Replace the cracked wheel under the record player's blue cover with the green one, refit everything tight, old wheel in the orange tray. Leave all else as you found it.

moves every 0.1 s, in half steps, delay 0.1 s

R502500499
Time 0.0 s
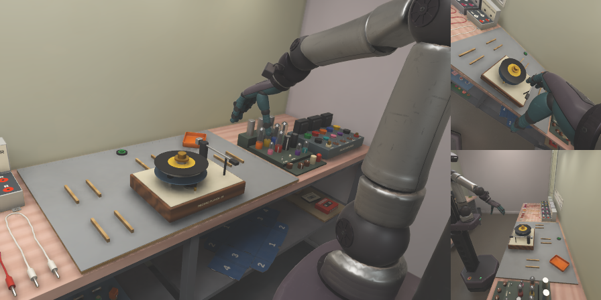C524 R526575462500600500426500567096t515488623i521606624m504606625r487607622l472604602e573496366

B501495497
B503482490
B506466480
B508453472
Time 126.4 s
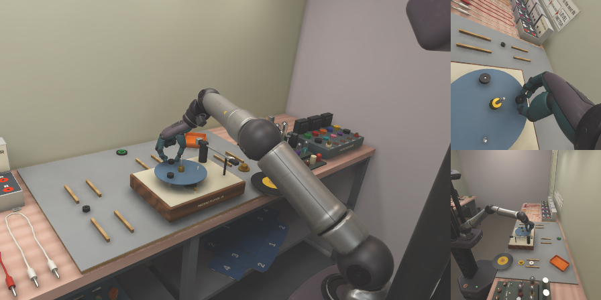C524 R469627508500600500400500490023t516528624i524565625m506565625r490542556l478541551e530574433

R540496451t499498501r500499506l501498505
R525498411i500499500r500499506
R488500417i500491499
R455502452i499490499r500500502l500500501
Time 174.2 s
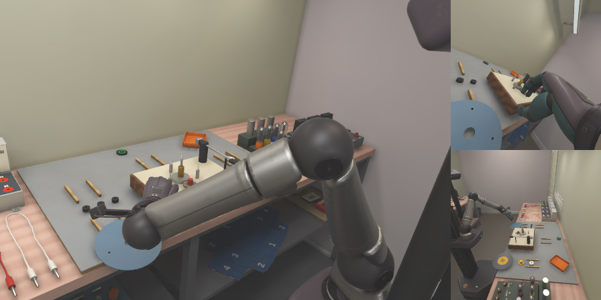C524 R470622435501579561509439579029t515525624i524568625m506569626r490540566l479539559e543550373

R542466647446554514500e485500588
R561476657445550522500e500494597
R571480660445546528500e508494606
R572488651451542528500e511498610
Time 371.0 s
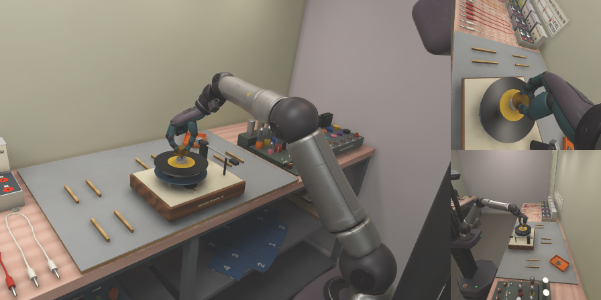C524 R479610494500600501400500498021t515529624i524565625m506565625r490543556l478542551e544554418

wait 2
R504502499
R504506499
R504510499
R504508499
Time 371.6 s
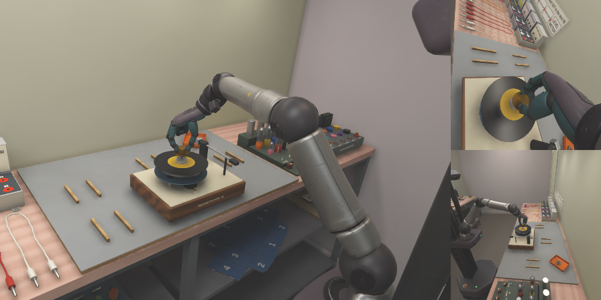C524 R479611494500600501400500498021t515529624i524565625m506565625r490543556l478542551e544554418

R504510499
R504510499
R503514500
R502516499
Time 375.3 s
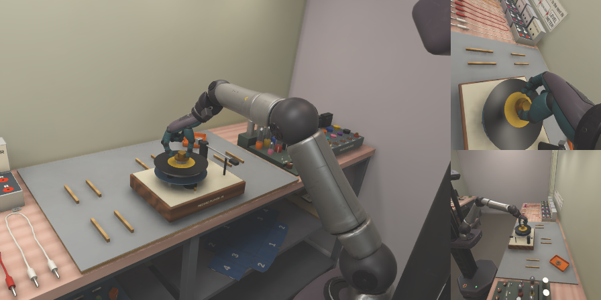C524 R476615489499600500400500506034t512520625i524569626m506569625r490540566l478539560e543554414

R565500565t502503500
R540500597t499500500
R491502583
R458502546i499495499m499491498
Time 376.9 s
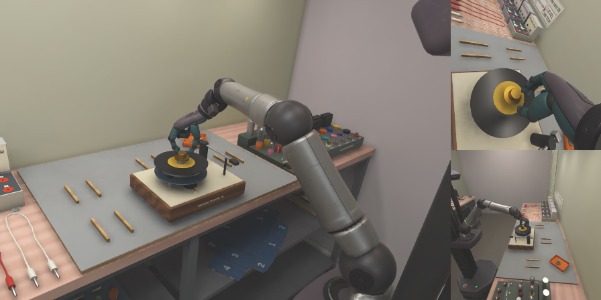C524 R479615501500600500400500506030t515524624i524570625m506569625r490540566l478539560e542557422

R484496422
R501498413i500501500
R528498440t509506500
R557500494t508510500
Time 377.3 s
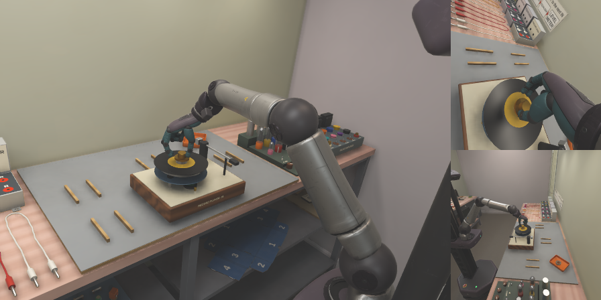C524 R476615489499600500400499506034t513520624i524569625m506569625r490540566l478539560e542554414

R564500564t502503500
R540500597t499500500
R492500585
R458502546t499499500m499492498
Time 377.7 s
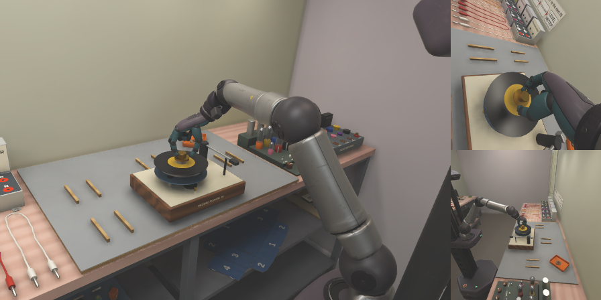C524 R482615497499600500400499505035t516525624i525577626m507573626r490540566l478539560e544554416

R449500488i499493499m500498499
R461498447i500498500
R484496422m500501500
R502496412i500501500
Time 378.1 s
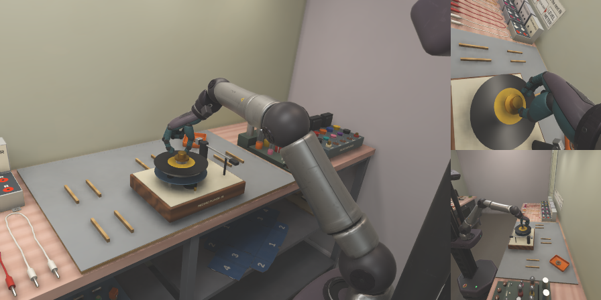C524 R476615497500600500400500507032t509522624i524569625m506569625r490540566l478539560e540558420

R528498440t510505500
R557500494t509510499
R564500564t502503500e513506544
R540500597t499500500e494532578
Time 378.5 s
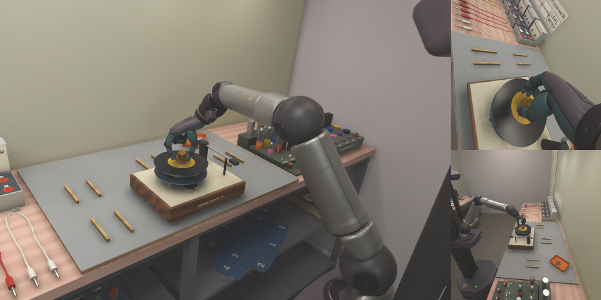C524 R481615489500600500400500506030t517525624i524570625m506570625r490540566l478539560e544552411

R491500583m499495499
R456502544m499491498
R449500488i499492499m500498500
R462498448i500498500
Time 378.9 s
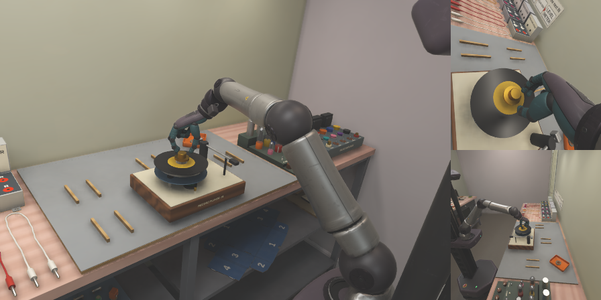C524 R479615501500600500400500506030t515524624i524570625m506569625r490540566l478539560e542557422

R484496422
R499496412
R528498440t509505500
R557500494t508510500
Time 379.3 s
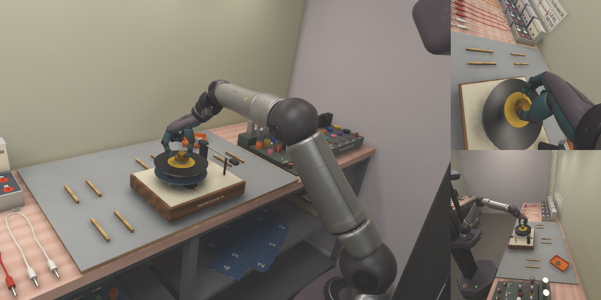C524 R476615489499600500400499506034t513520624i524569625m506569625r490540566l478539560e542554414

R564500564t502503500
R540498597t499500500
R492500585
R459502550m499491498
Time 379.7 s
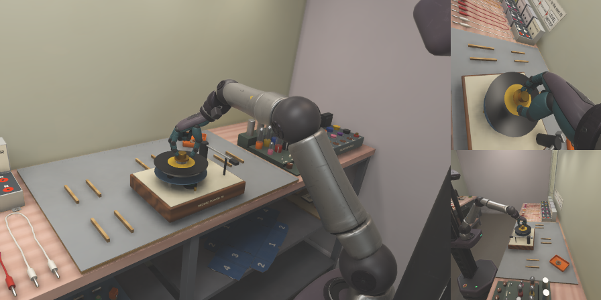C524 R482615497499600500400499505035t516525624i526576626m507573626r490540566l478539560e544553416

R452500511i498493499m500498499
Ri499499500
Rm500501500
hold
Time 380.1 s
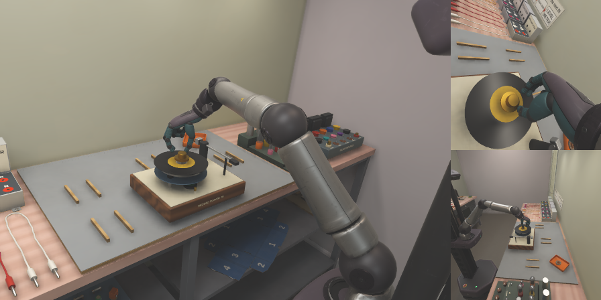C524 R476615501500600500400500506029t515524624i523569625m507569625r490540566l478539560e540559422

hold
R498500476i501500500
R496500451
R494498421
R502496412
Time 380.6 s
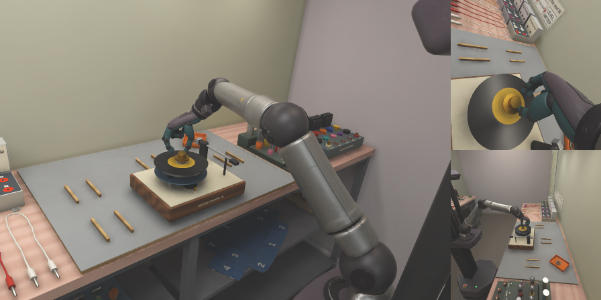C524 R476615498500600500400500506030t511524624i524569625m507569625r490540566l478539560e540558420

R530498439t511504500
R556498492t510510500
R564500564t502503500
R540500597
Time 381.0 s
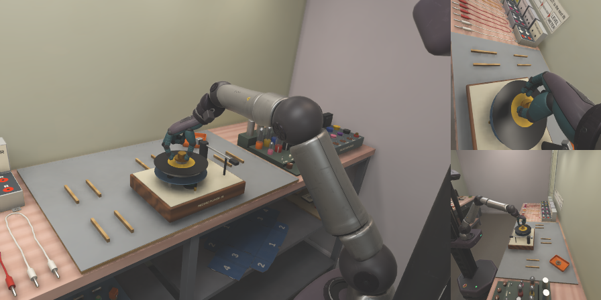C524 R479615488500600500400500506030t516524624i524569625m507569625r490540566l478539560e544552411

R491500583t498499500
R458500546m499491498
R449498488i498492499m499498500
R461498447i499498500e497488469
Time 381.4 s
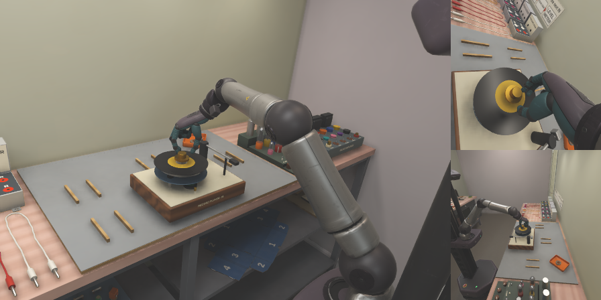C524 R480615501500600500400500506030t515525624i524571626m507569625r490540566l478539560e541558421

R483498420m500501500
R501498411i500501500
R528498440t510505500
R557498494t508510499
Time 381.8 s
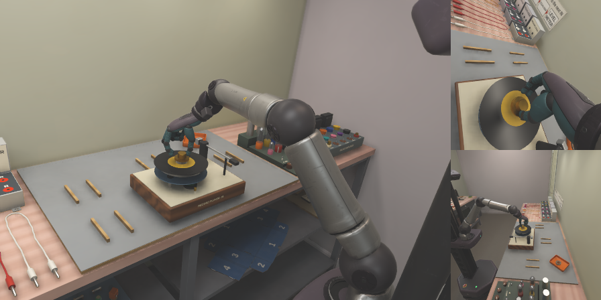C524 R476615492500600500400500507037t509517625i523569626m506569625r490540566l478539560e542554414

R564500564t502503500
R540500597t499500500
R491500583m499495499
R458502546m499491498
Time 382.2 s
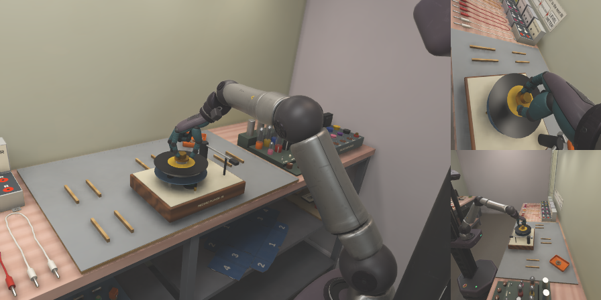C524 R482615494499600500400499505035t516525624i525574626m507577627r490540566l478539560e544553416

R449498488i499493499m500498500
R462498448i500498500
R484496422
R499498412i500501500
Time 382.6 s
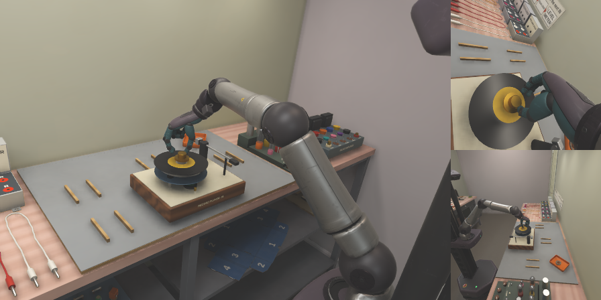C524 R476615498500600500400500506031t512523624i524569625m506569625r490540566l478539560e540558420

R528498440t510505501
R557498494t509509500
R564500564t502503500
R540500597t499500500
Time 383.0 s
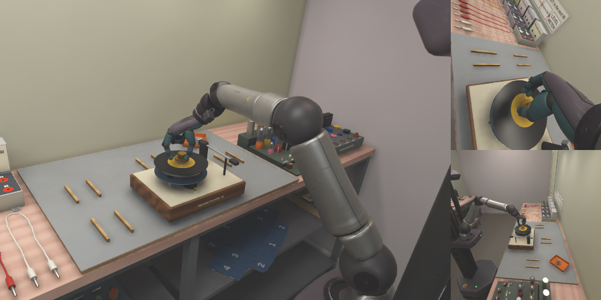C524 R479615488500600500400500506030t516524625i524570625m506569625r490540566l478539560e544552411

R491502583
R458500546m499491498
R449498488i498492499m500498499
R461498447i500498500
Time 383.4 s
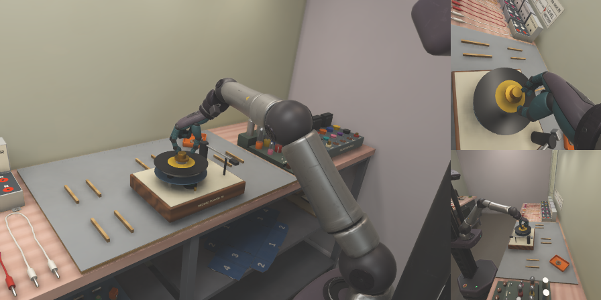C524 R480615501500600500400500506030t515525625i524571626m506569625r490540566l478539560e541558421

R484498422m500501500
R499498412
R528498440t511504500
R557498494t509509499
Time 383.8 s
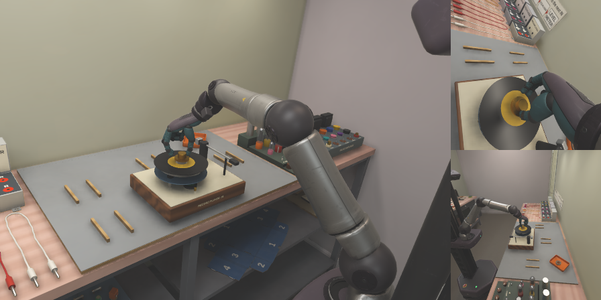C524 R476615492500600500400500506037t509517625i524569625m507569625r490540566l478539560e541554414

R565500563t502503499
R540500597t499500500
R490500584
R456500547i498496499m499491498
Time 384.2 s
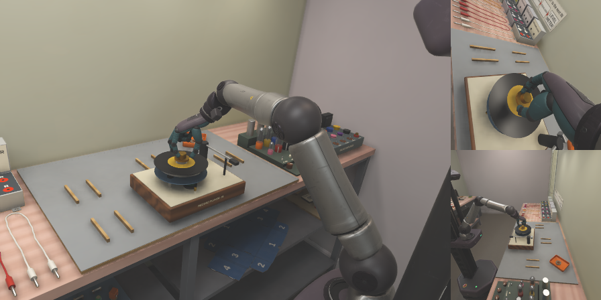C524 R482615494499600499400499505035t516525624i526573626m507577627r490540566l478539560e543554416

R449500488i498493499m500498500e484514503
R462498448i499499500
R486496421
R499496412i500499500m500499500
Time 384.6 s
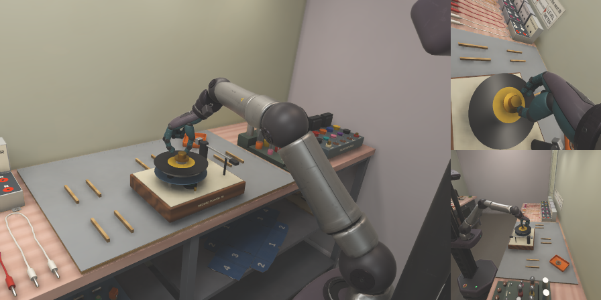C524 R476615498500600500400500506031t512523624i523569625m507569625r490540566l478539560e540558420

R530498439t509511499i500496499m500496499l501500499
R557500494t506523496i500492498m499492497r500500498l501501498
R565500565t503525493i499488497m499489496r500500497l501500497
R538500599t500496501i500502501m500502501r500500501l500500501
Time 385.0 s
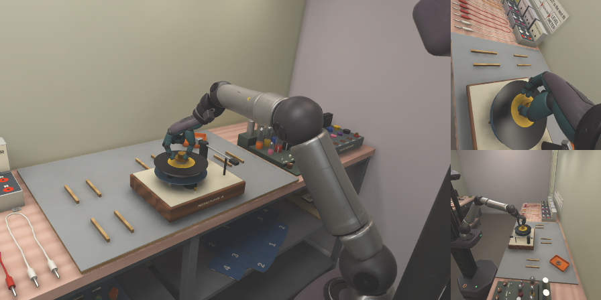C524 R479615488500600500400500506019t515531623i523565625m506565624r490540565l479539559e544552411

R496500592r500500502
R464504556t498484504i500507502
R453510497t499493501i498496499
R459500448t500498500i500499499
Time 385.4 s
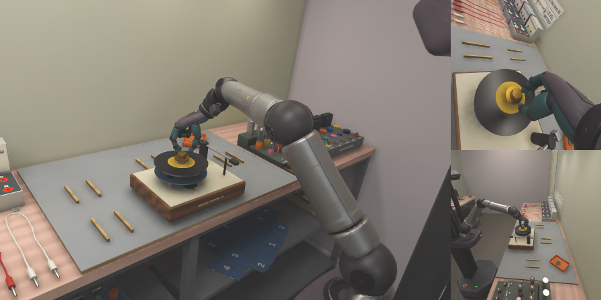C524 R481615501500600500400500506026t515528624i524569626m506567625r490540566l479539559e541558422

R482494419t500501500i500499500
R498496413t502500500i500501500m500502500
R513496456t512502501
R523498515500498500500t512507500i500503500m500503500
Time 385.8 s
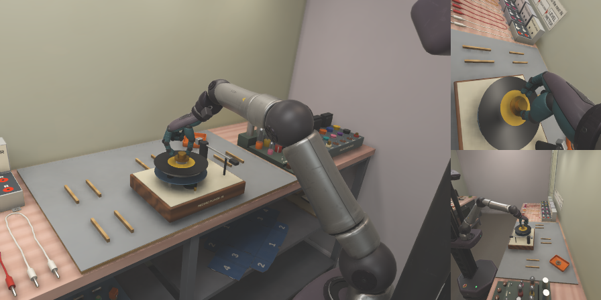C524 R476615492500600500400500507036t506517624i524568625m506568625r490540566l479539560e541555414

R530500548500484500500t503501500
R519500536500468500500t499506500i500495500m500495500
R509498511500468500500t498505500i500495500m500495500
R503498500500478500500t498506500i500495500m500495500
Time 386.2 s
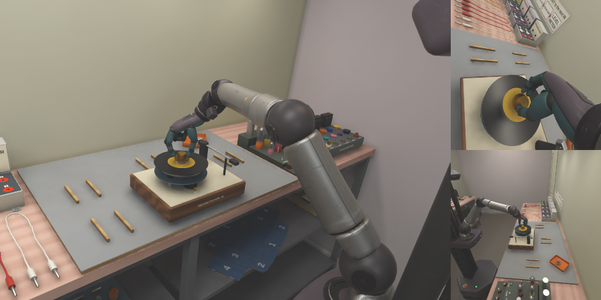C524 R479615494500600500400500498030t517524625i524569625m506569625r490540566l479539560e542556418

R502500499t499500500i500495500m500495500
Rt499507498i500497499m500498499
Rt501517495i499494498m500494497r500501498l500500498
Rt502527491i498491497m499491496r500500497l501500497
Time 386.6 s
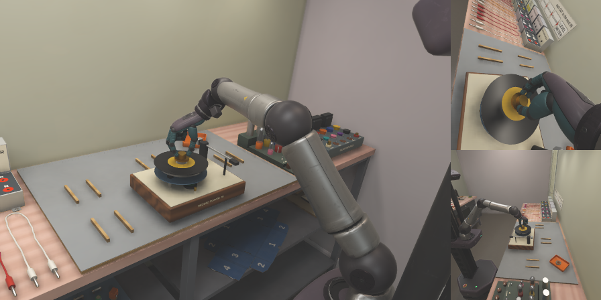C524 R479615495500600500401500489023t516526625i524564626m506564625r490540566l479539560e542557421

Rt502527491i498489497m499490496r500500497
R502498499500504500500t502527491i498488496m499489496r500500497l501501497
R502498499500520500500r500500497
R502498499500540500500m500490496r500500497l500500498
